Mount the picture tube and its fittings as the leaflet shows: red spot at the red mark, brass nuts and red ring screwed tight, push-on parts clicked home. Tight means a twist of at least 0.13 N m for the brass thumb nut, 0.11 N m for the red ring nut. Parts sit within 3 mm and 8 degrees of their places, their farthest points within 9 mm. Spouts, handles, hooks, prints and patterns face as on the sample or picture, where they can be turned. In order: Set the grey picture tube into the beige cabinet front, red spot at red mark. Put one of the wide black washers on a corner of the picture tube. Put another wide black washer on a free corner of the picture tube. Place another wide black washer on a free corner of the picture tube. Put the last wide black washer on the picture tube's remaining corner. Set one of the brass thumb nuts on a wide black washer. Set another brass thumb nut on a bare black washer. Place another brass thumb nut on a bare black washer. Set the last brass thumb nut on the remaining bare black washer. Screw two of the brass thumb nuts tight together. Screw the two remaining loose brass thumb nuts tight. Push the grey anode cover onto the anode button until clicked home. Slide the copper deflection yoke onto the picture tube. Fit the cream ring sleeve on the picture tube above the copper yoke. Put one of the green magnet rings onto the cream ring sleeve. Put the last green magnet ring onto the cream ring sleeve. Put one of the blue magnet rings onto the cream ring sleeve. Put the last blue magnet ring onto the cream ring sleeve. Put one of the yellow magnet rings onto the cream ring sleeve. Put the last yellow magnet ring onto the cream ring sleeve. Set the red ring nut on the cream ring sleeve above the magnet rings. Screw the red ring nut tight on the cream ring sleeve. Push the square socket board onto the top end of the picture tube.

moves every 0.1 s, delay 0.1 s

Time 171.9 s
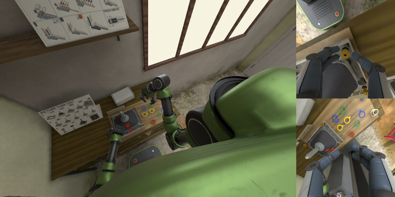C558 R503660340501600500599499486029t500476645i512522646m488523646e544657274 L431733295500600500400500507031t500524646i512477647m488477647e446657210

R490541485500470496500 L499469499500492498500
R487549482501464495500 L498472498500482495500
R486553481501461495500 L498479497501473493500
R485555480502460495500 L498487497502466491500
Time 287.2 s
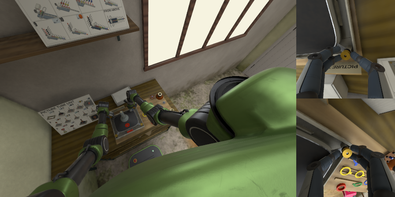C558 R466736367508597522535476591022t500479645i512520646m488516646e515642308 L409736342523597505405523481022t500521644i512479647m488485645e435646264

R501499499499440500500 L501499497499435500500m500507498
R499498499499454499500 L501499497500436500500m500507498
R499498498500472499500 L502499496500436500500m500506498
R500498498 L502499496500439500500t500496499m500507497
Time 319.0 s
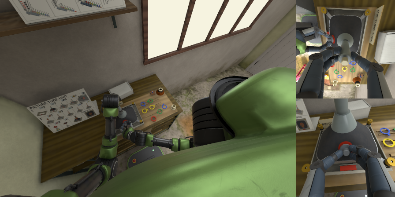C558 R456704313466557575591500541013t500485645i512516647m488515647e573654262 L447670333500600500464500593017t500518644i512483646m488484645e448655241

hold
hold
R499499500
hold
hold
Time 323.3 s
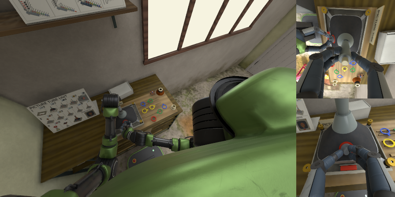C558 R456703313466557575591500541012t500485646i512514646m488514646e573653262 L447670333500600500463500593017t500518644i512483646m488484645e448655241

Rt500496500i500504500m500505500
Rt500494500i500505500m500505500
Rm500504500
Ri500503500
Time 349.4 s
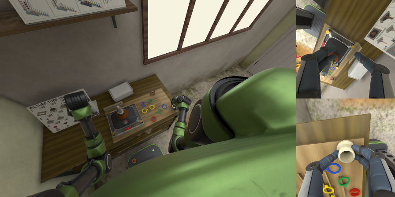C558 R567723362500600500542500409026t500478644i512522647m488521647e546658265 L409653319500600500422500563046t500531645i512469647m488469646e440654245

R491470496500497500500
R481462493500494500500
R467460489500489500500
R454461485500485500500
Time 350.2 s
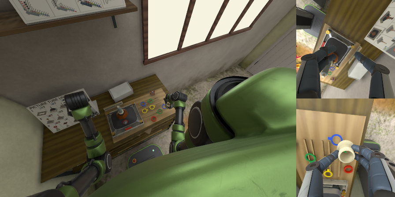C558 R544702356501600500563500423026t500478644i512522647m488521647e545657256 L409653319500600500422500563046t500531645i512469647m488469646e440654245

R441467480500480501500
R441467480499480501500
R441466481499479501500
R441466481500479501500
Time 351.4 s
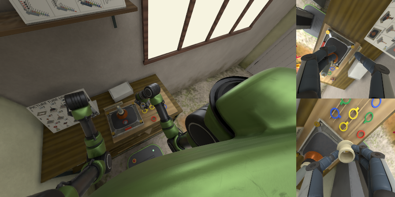C558 R487670338501600500597499478026t500478644i512522647m488521647e544657271 L409653319500600500422500563046t500531645i512469647m488469646e440654245

R441467480500482501500
R442467480499483501500
R444468481499484500500
R450471483499486500500
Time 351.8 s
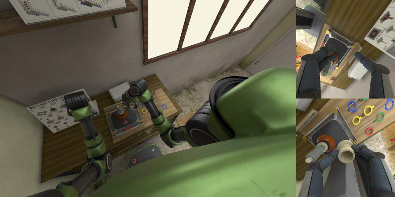C558 R471661333500600500600500494026t500478644i512522647m488521647e537656279 L409653319500600500422500563046t500531645i512469647m488469646e440654245

R461477487500489500500
R473483490500492501500
R485490494 L501499499
R493494496
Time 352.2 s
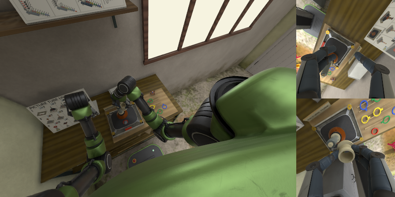C558 R458654329501600500600499507026t500478644i512522647m488521647e526653286 L409653318500600500422500563046t500531645i512469647m488469646e440654245

hold
hold
hold
R500500500
hold
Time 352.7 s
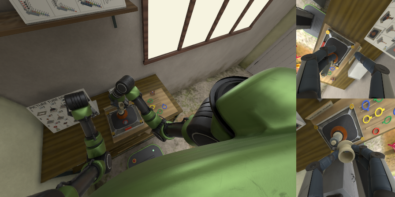C558 R457653329500600500600500508026t500478644i512522647m488521647e524653287 L409653319500600500422500563046t500531645i512469647m488469646e440654245

hold
R501499499
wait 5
R502500499
hold
hold
R501499499
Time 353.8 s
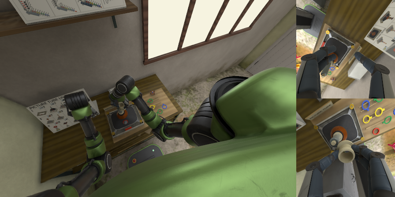C558 R457653329500600500600500508026t500478644i512522647m488521647e525653287 L409653319500600500422500563046t500531645i512469647m488469646e440654245

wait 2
R493499501500499499500
R484500504500500498500
R475502507501500497500t500523491i500478491
R471505508501500497500
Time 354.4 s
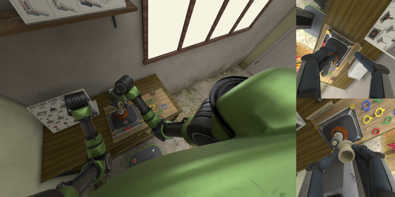C558 R455653330501600500600499508026t500478644i512522647m488521647e523652288 L409653319500600500422500563046t500531645i512469647m488469646e440654245

R477511505
R487516503
R496516500
R500513499
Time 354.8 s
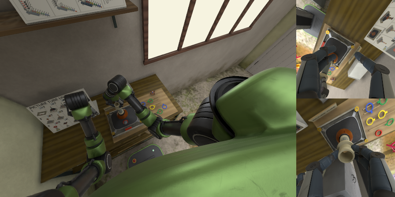C558 R448656332504600501600496508026t500478644i512521646m488521647e519650289 L409653318500600500422500563046t500531645i512469647m488469646e441654245

hold
R501504499
hold
hold
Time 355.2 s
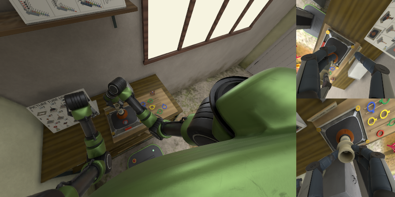C558 R447660332504600501600496508026t500478644i512521646m488521647e519651288 L409653318500600500422500563046t500531645i512469647m488469646e440654245

hold
hold
hold
R501506499
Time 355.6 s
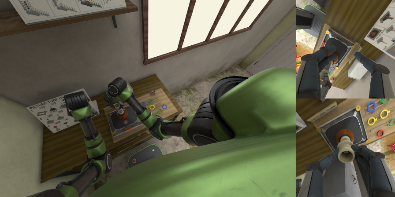C558 R447660332504600501600496508026t500478644i512521646m488521647e520651288 L409653318500600500422500563046t500531645i512469647m488469646e440654245

R501513499
R501520499
R501524499
R501526499
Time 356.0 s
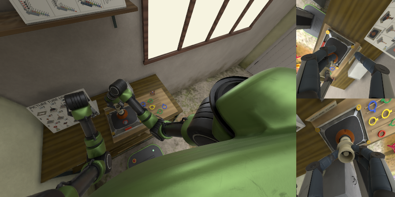C558 R447665332504600501600496508026t500478644i512521646m488521647e522652287 L409653318500600500422500563046t500531645i512469647m488469646e440654245

R501526499
R501525499
R501522499
R501519499
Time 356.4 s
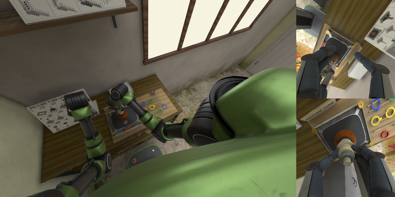C558 R447673332504600501600496508026t500478644i512521646m488521647e524653285 L409653318500600500422500563046t500531645i512469647m488469646e440654245

R501514499
R501512499
R501511499
R501514499500500499500
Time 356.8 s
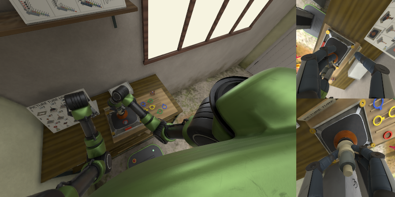C558 R447677332503600501600497508026t500478644i512521646m488520646e525654284 L409653319500600500422500563046t500531645i512469647m488469646e440654245

R501517499
R502519499t500525489i500480493m500479492
R502520499
R503520499
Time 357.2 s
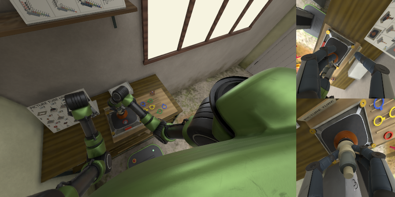C558 R446678333503600502600497508026t500479643i512522646m488522645e525654285 L409653319500600500422500563046t500531645i512469647m488469646e439654246

hold
R503519499
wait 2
R503516499t500518495i500483496m500482496
R503513499t500512498i500487498m500487498
R503510499t500508499i500490499m500490499
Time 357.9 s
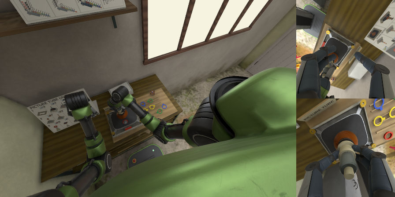C558 R446678333503600502600497508026t500479643i512523645m488522645e525654285 L409653319500600500422500563046t500531645i512469647m488469646e439654246

R502506499t500506499i500492499m500492499
R502503499t500504500i500494499m500493499
R502501499t500503501i500495500m500494500
R502500499m500495500
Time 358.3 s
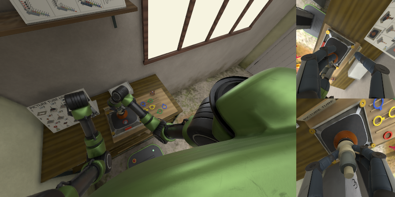C558 R447677333504600501600496508028t500478644i512523646m488522646e525654284 L409653319500600500422500563046t500531645i512469647m488469646e440654246

R501498499t500503500i500496500m500496500
R501497499t500502499
R501496499i500497499
R501496499t500502500
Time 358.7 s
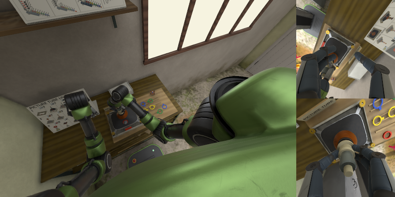C558 R447676332504600501600496508029t500477645i512523647m488522647e525654284 L409653319500600500422500563046t500531645i512469647m488469646e440654245

Rm500497499
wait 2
Rt500502499i500498499m500498499
Rt500501500i500499500m500499500
Rt500499500i500501500m500501500
Rt500498500i500502500m500502500
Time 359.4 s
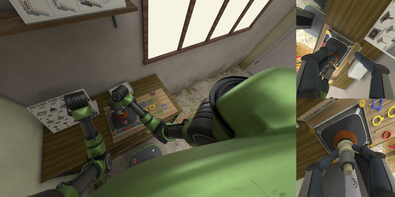C558 R447676332504600501600496508031t500476646i512524647m488523647e525654284 L409653318500600500422500563046t500531645i512469647m488469646e440654245

Rt500496500i500503500m500503500
Rt500495500i500504500m500504500
Rt500493500i500507500m500508500
hold
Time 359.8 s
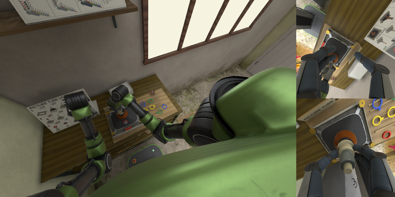C558 R447675332504600501600496508039t500471646i512527647m488526647e525654284 L409653319500600500422500563046t500531645i512469647m488469646e440654245

Rm500505499
Rm500502499
hold
hold
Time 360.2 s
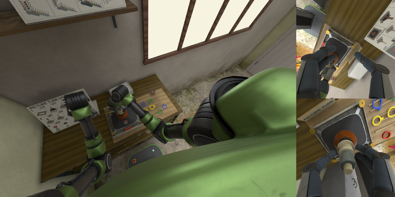C558 R447675332504600501600496508048t500467646i512532647m488532647e525653284 L409653319500600500422500563046t500531645i512469647m488469646e440654245

R501490499t500497500i500503500m500503500
R501481500500501500500
R504473509500504500500
R508474520500509500500
R516491535500515501500
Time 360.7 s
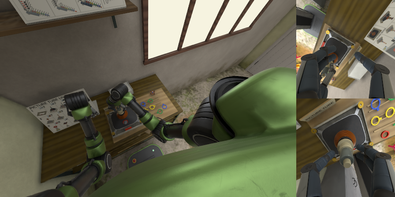C558 R448670333504600501600496506053t500464646i512535647m488535647e523652287 L409653319500600500422500563046t500531645i512469647m488469646e440654245

R523511547500521501500
R529526553500524501500
R533533555500525501500
R536536553501526501500
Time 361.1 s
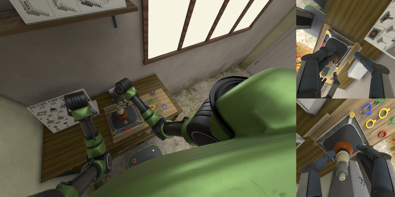C558 R453671346503600500599497487054t500464646i512535647m488535647e525652289 L409653319500600500422500563046t500531645i512469647m488469646e440654245

R540537551501526501500
R544538547501526501500
R547538543501525501500
R551538538501525500500
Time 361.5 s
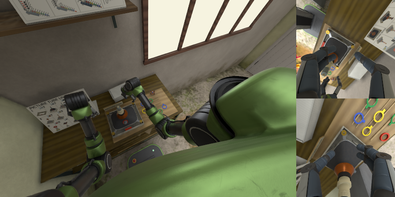C558 R467685364502600498590498456054t500464646i512535647m488535647e531653290 L409653318500600500422500563046t500531645i512469647m488469646e440654245

R554537534501526500500
R557537530502526500500
R559536527502526500500
R561536522502526500500
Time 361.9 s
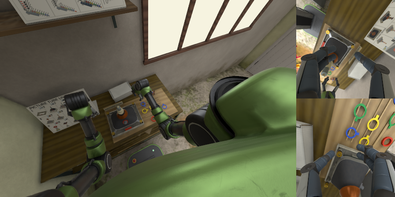C558 R482695374501600498576498435054t500464646i512535647m488535647e535654289 L409653318500600500422500563046t500531645i512469647m488469646e440654245

R561536519501525500500
R556538515501522500500
R547540511501519500500
R532535506501513500500
